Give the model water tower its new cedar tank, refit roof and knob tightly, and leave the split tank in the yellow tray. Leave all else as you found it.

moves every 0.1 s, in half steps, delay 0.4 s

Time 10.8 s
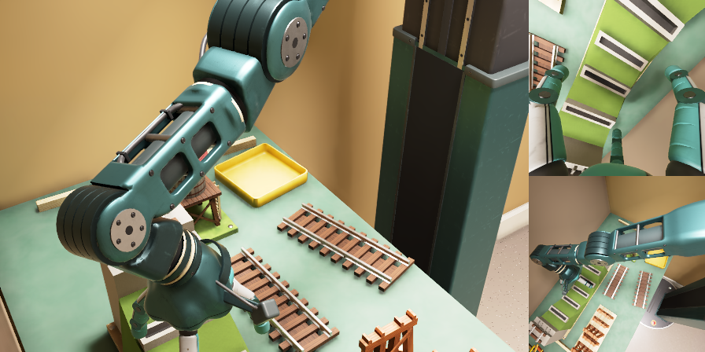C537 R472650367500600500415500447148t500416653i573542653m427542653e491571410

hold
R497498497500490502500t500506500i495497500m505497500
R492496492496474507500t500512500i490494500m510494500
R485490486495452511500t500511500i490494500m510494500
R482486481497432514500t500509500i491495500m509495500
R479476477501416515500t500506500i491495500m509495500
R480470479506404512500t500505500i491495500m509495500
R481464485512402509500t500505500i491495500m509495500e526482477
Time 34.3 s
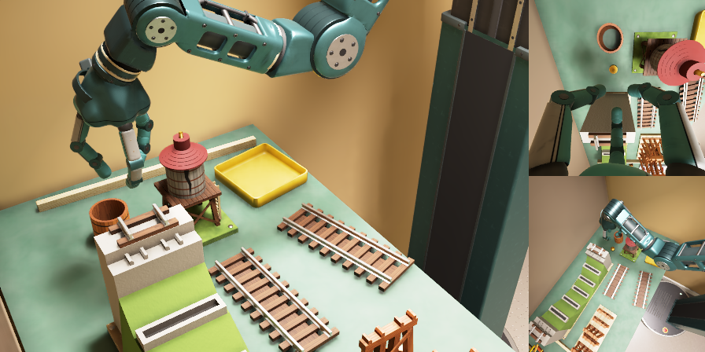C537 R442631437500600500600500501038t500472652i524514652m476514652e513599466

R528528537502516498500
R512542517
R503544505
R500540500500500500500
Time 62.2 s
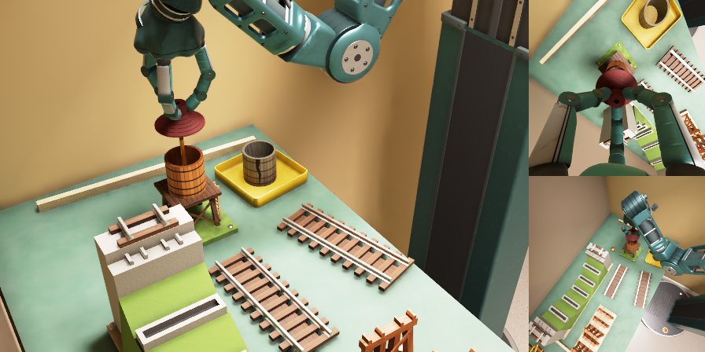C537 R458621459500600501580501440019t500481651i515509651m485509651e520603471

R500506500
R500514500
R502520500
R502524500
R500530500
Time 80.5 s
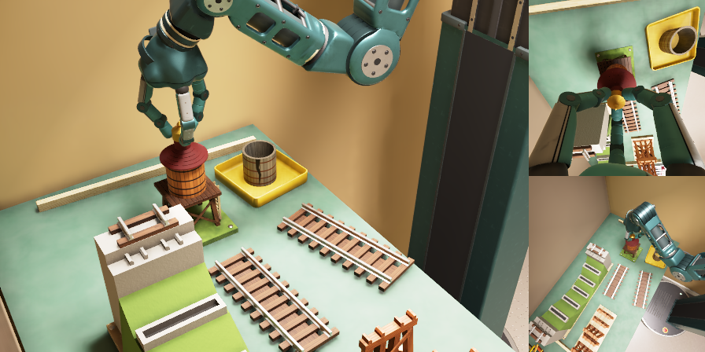C537 R458632459500600500598500480020t500481651i515508651m483510652e528608477

R500496502502556500500
R498496502500530500500
hold
hold
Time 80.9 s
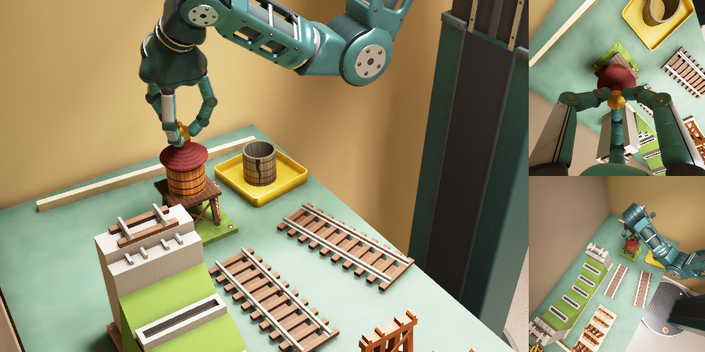C537 R458632459500600500576500435020t500482651i515508650m483510651e524606473

Rt500522487i474485481m529483479
R500494502t500508496i490494495m511493495
Rt500499500i500500501m500500501
R498496502500500500500t500499500i501501500m499501500
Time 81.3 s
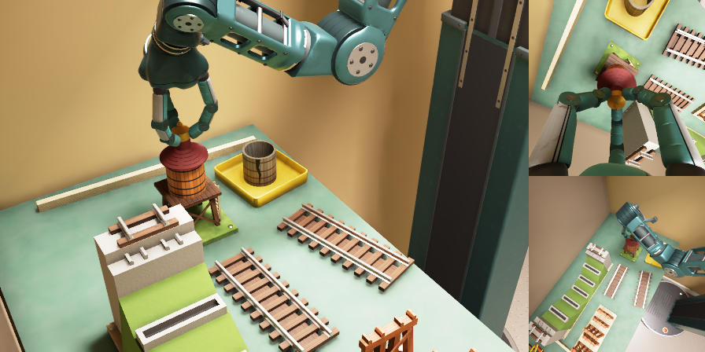C537 R458632459500600500558500418020t500482651i515508650m483510651e521604471

R498498502500480500500t500499499i501501499m499501499
R500500502500456500500t500498500i501501499m499501499
R500500502500432500500t500496500i504502499m497502499
R500500500500414500500t500495501i506503500m496502500
R502500500500406500500t500495501i505503501m496502500
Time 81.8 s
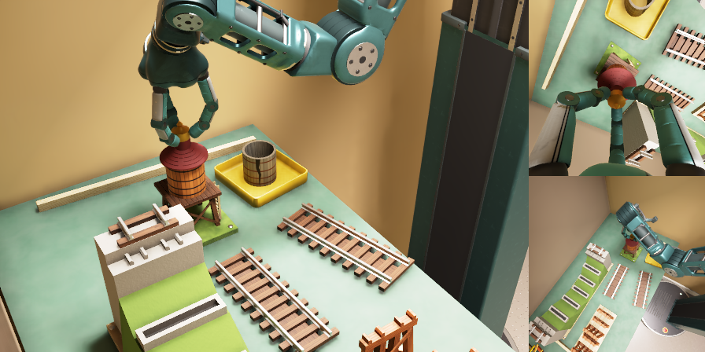C537 R458632459500600500559500419025t500480652i517510652m481511653e521604471

R502500500500410500500m498501501
R500500502500430500500
R500500500500456500500
R500500500498480500500
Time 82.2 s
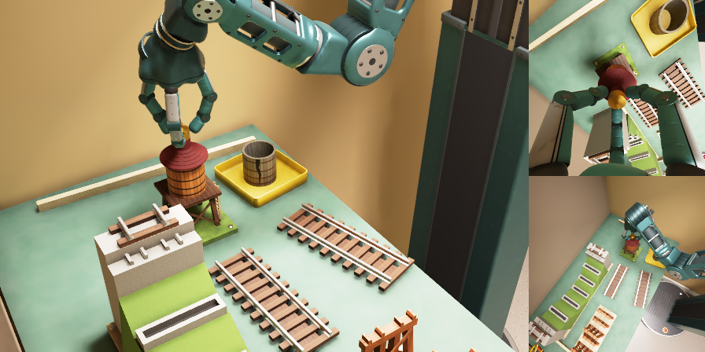C537 R458632459500600500592500461033t500476652i521512651m477513652e526607475

hold
R500500500500498502500
hold
R500500500500500500500
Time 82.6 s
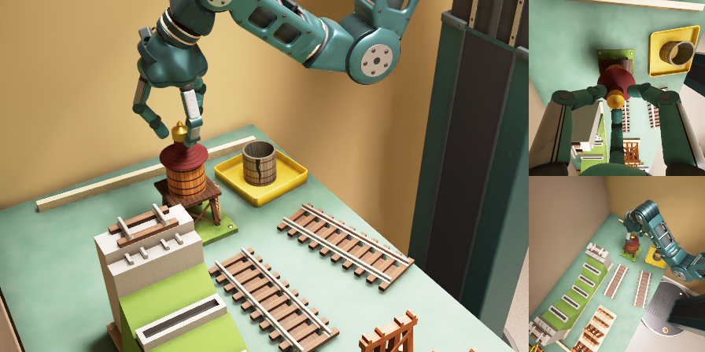C537 R458632460500600501600500505037t500473652i523513652m476514653e529608478

Rt500502501i499499501m503498500
Rt500508501i494496501m507496500
Rt500504500i498499500m503499500
Rt500510496i488493495m513493495
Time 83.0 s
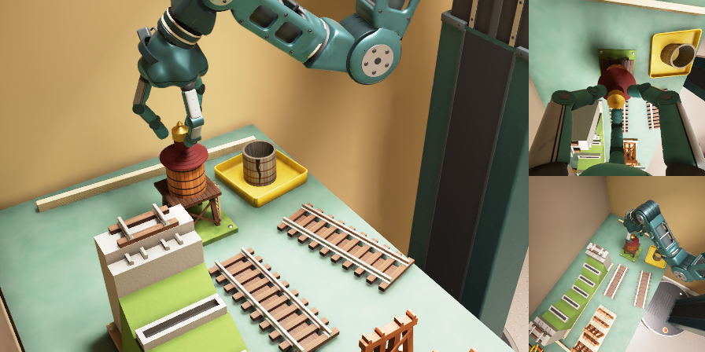C537 R458632460499600500600501507037t500473652i523513652m476514653e529609479

Rt500520490i475486485m526485485
Rt500521489i474485484m527484483
R500498500500504500500t500516493i483490491m521488488
R500498500500520500500t500519491i480488488m524486485
